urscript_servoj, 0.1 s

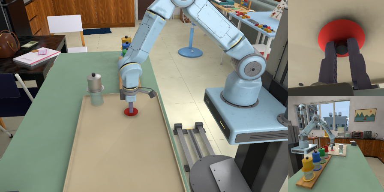R joints 9 44 18 108 -34 37 15, 557 26 851, 1 -1 -100, -1 -100 1, 14. Torso joints 518. Base. Camera 587 825 1428, -9 -84 -54, -99 11 0
servoj([0.1654, 0.7595, 0.3080, 1.8817, -0.5875, 0.6485, 0.2704])
rq_move(204)
set_torso([0.518])
set_base([0.000, 0.000, 0.0000])

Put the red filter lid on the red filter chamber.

servoj([0.1698, 0.7474, 0.3138, 1.8822, -0.5846, 0.6616, 0.2613])
rq_move(253)
